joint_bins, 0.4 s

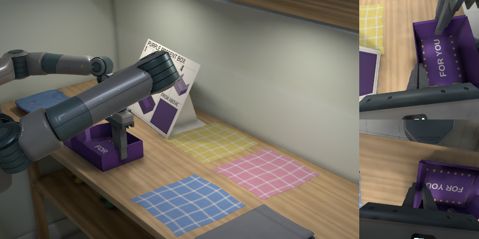R joints 115 28 -119 116 -77 65 -92, 526 -110 839, 1 1 -100, 14 99 1, 21. L joints 88 27 -87 92 -78 72 -34, 626 10 838, -7 -41 -91, -99 13 2, 2. Torso joints 564. Base. Camera -564 -1524 1754, 64 65 -41, 71 -71 -3

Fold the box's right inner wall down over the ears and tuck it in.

128 126 130 126 130 129 124 72 128 128 128 128 128 128 128 0 128 128 128 128
